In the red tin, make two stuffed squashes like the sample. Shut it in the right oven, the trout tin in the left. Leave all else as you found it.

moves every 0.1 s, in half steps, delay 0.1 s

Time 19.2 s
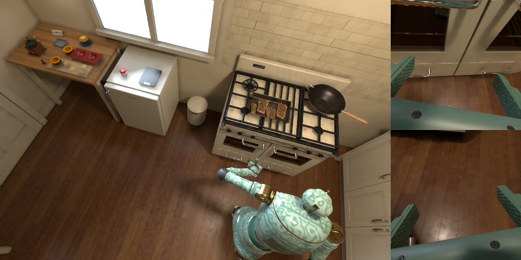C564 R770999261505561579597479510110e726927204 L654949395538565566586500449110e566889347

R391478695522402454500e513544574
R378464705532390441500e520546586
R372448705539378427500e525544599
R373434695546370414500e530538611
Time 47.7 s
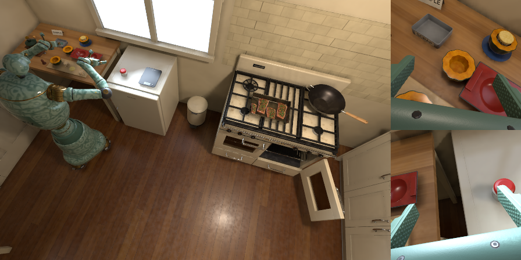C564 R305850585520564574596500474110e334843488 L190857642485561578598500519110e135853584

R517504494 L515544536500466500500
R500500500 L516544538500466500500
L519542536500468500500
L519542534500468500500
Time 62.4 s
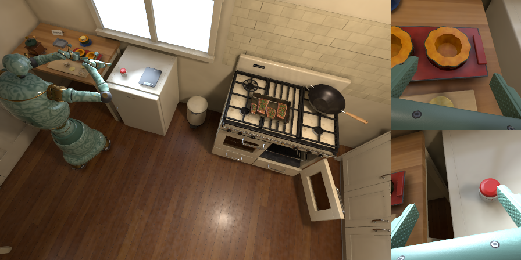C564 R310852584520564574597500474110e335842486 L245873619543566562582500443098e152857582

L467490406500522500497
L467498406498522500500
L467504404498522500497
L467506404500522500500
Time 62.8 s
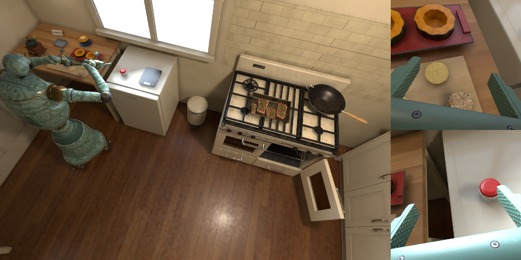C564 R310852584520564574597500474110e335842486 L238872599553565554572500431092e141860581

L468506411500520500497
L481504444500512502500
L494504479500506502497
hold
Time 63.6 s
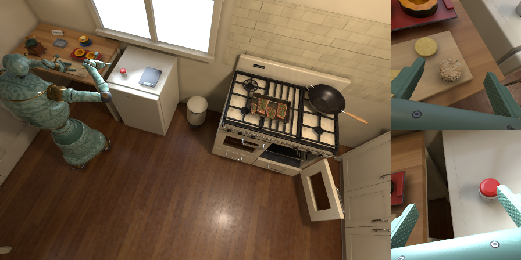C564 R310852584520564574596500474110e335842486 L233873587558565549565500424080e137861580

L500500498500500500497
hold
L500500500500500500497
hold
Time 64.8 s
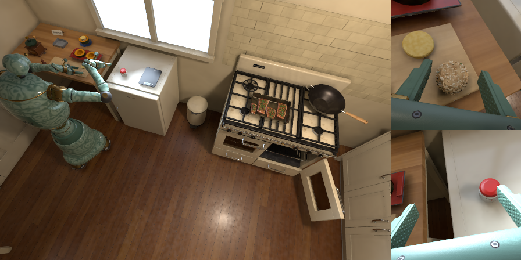C564 R310852584520564574596500474110e335842486 L241892593557566549565500424062e139869576

L502510502500500500497
hold
hold
L500498500500500498497
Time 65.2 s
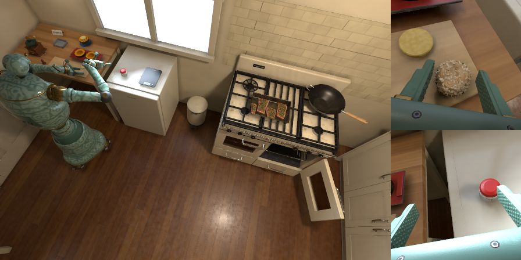C564 R310852584520564574596500474110e335842486 L241893593557566549565500424059e139869576

hold
L500500498500500500497
hold
L500498500500500500497
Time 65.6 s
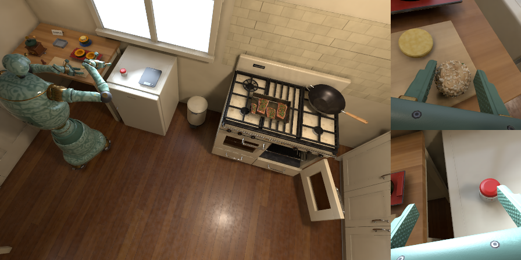C564 R310852584520564574596500474110e335842486 L241893593557566549565500424053e139869576

L500498500
L500498500500500500497
hold
hold
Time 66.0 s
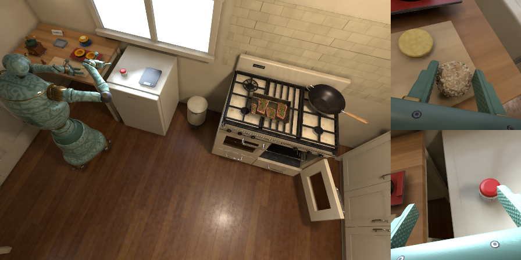C564 R310852584520564574596500474110e335842486 L241893593557566549565500424047e139869576

L498500498500500500497
hold
hold
L500458500
L502420504500500500497
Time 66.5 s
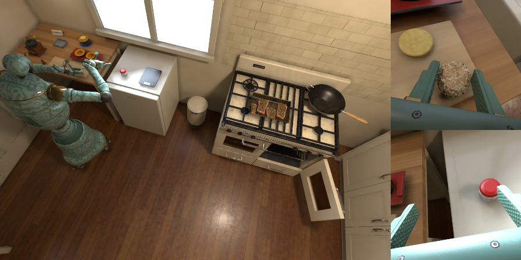C564 R310852584520564574596500474110e335842486 L241893593557566549565500424045e139868577

L506410523500498500496
L510428545500496500508
L515456570500494500500
L520484586500492500508
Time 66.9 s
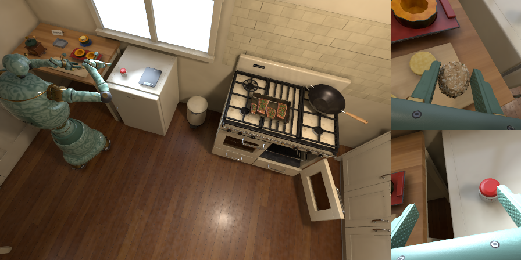C564 R310852584520564574596500474110e335842486 L243876600556566550566500425043e143858582

L519498594502490500500
L519502594502490498500e528490503
L519500594502490498500e534490501
L519502594500490500500
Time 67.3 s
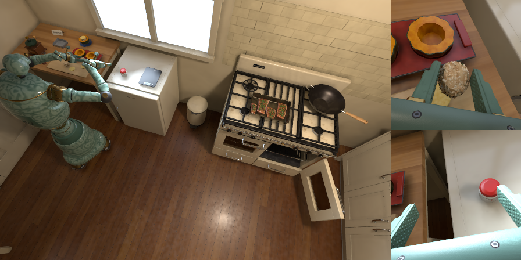C564 R310852584520564574596500474110e335842486 L248875621553566554572500430042e150855583

L519502594500490500500
L518500586502490498500
L509500553
hold
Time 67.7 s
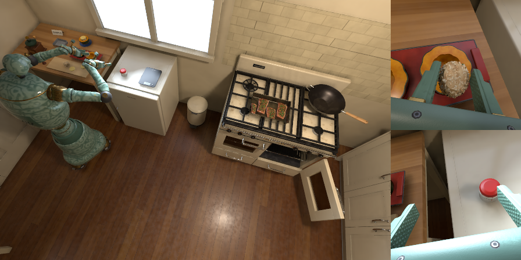C564 R310852584520564574596500474110e335842486 L252875640549566557576499435041e158851583

hold
hold
L511532513
L520562524
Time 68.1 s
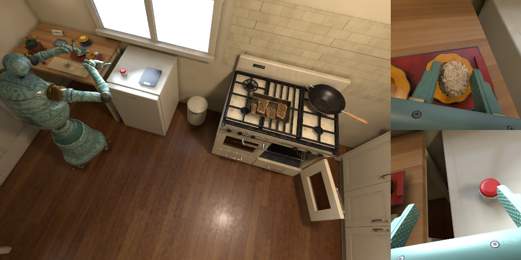C564 R310852584520564574596500474110e335842486 L252876641549565558576500435042e160851583

L514558517
L504538504
L498518500
L498506498500500502518
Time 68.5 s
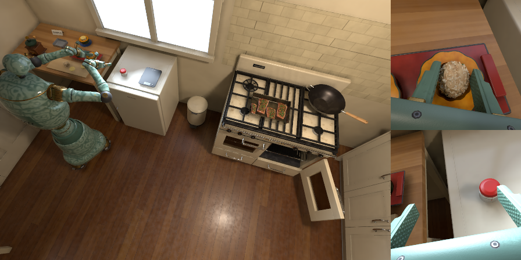C564 R310852584520564574596500474110e335842486 L255887644549565558576500436042e163854581

hold
L500498498500500500500
hold
L498494498
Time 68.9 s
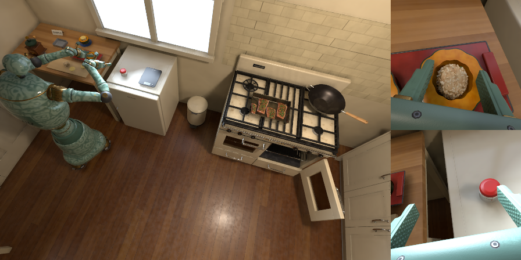C564 R310852584520564574596500474110e335842486 L255887644549566558576500436060e163854581

L491468489
L480442480
L459436470500498500503
L442446460500494500506
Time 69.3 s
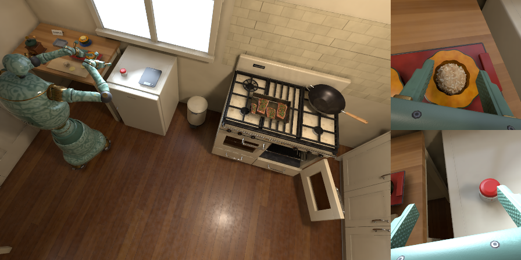C564 R310852584520564574596500474110e335842486 L252879641549566558576500436061e156852583

L424464455500492500500
L412480451498490500503
L406488451498490500500
L406492449498490502500
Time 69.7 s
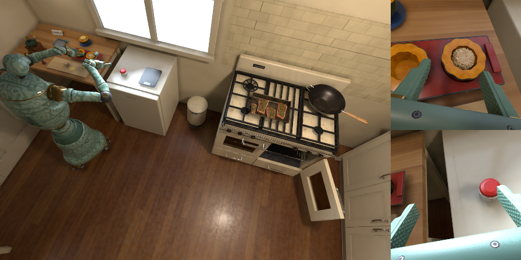C564 R310852584520564574597500474110e335842486 L235873631545566561580500440069e139854584

L404494449498488502500
L404498449500488500500
L404502449500490500500
L404504449498490502500
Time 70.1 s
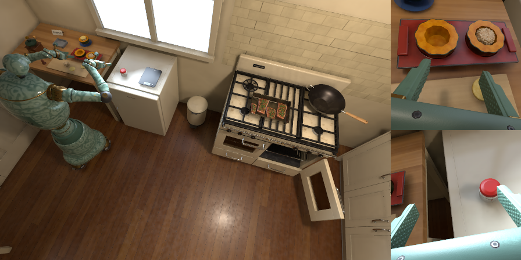C564 R310852584520564574597500474110e335842486 L214872620540565564585500447069e120856580

L406506449498488502500
L414506452498490502500
L445504471498494502500
L479502490
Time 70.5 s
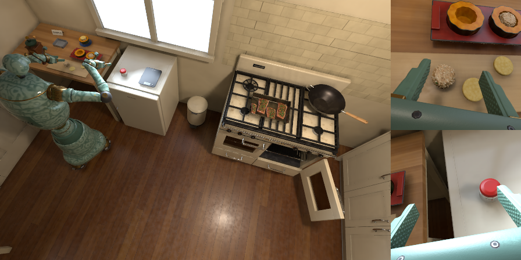C564 R310852584520564574597500474110e335842486 L195873610535566566588500453069e105854574

L498502500500498500500
L500500500
hold
hold
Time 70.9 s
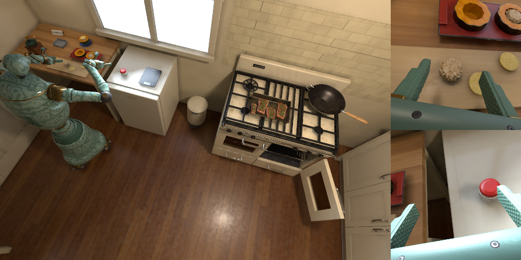C564 R310852584520564574596500474110e335842486 L194873610535566566589500454069e105854574

hold
L509534515
L517568530500500500497
L517576534
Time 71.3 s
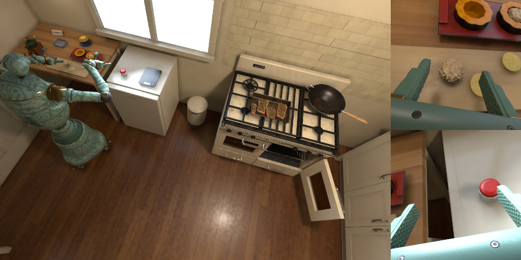C564 R310852584520564574596500474110e335842486 L196880613534567566589500454067e106858573

L515564530
L512552521500502500497
L509542515
L503522508500500500497
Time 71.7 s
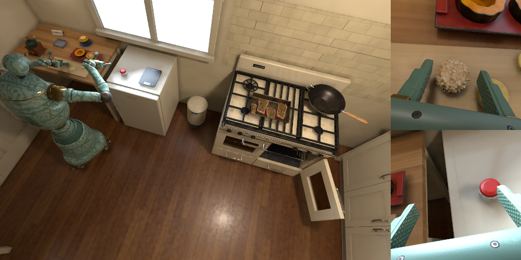C564 R310852584520564574596500474110e335842486 L199892618535567566588500453063e109862571

L500508502
L500500498
hold
L500498498500500500497
L500498500500500500496
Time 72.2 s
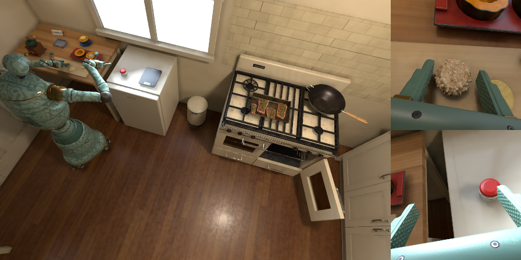C564 R310852584520564574596500474110e335842486 L199893619535567566589500454056e109863571

hold
L498500500502500500497
hold
L500500498500500500497
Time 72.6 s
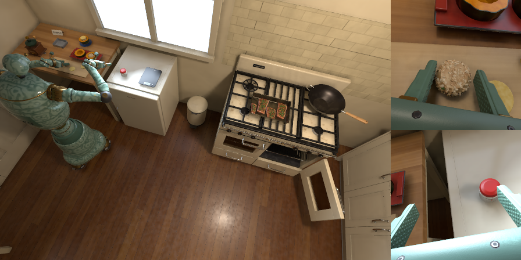C564 R310852584520564574596500474110e335842486 L199893619534566566589500454053e109863571

hold
L500498500500500500497
hold
hold
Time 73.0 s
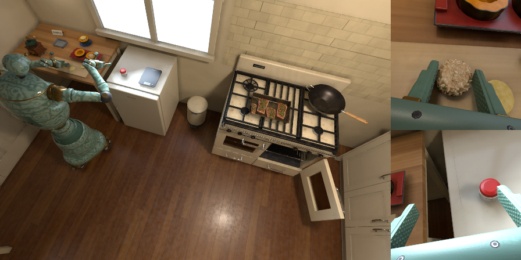C564 R310852584520564574596500474110e335842486 L199893619534566566589500454047e109863571

L500498498500500500497
hold
hold
L498500500500500500497
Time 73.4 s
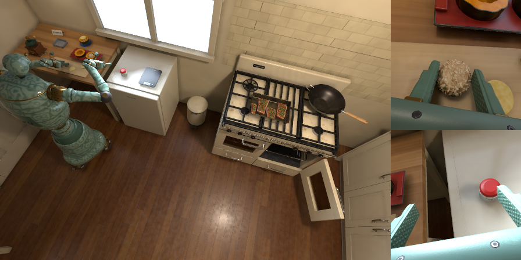C564 R310852584520564574596500474110e335842486 L199893619534567566589500454045e109863571

hold
hold
hold
L500458500500500500497
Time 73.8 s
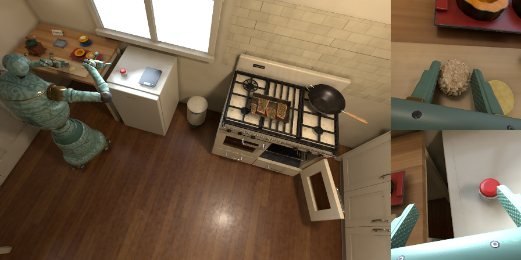C564 R310852584520564574596500474110e335842486 L199893619535566566589500454043e109863571

L504418502500500500496
L516410520500500500508
L530426539500502500500
L545458559500502500508
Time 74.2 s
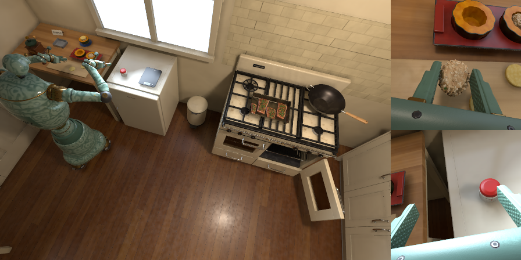C564 R310852584520564574596500474110e335842486 L203877623535567566588500453041e113856577

L555486572500504500500e562498524
L559500576
L559502576502504498500
L559500576
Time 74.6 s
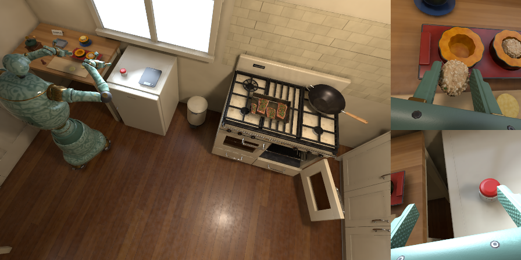C564 R310852584520564574596500474110e335842486 L215875639536567564587500451040e128854582

L555502572502504500500
L534500543
L511500515
hold
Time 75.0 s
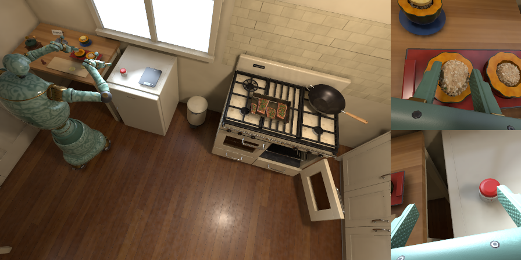C564 R310852584520564574596500474110e335842486 L223875649537567564586500449040e138852584

hold
hold
hold
L507532511
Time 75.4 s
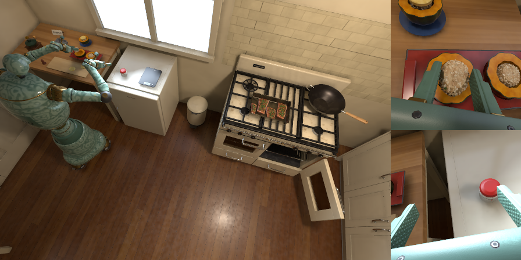C564 R310852584520564574596500474110e335842486 L223876649538567564586500449040e137852584

L514562523
L510558517
L504538504
L500518498
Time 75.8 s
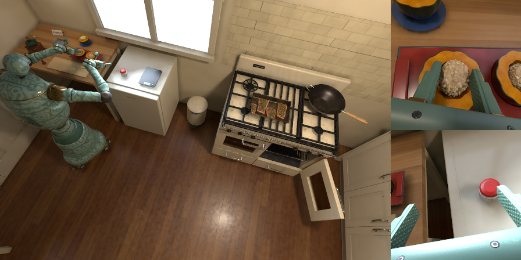C564 R310852584520564574596500474110e335842486 L225887653537567564586500450040e141856583

L500504498500500498520
L500500498
L500500498500500500500
hold
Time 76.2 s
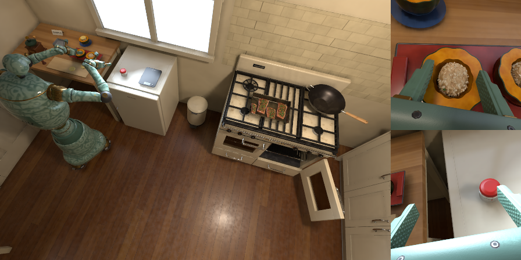C564 R310852584520564574596500474110e335842486 L225888653538566564586500450060e141857583

L498494498
L493468489
L486442475500500500504
L480436454
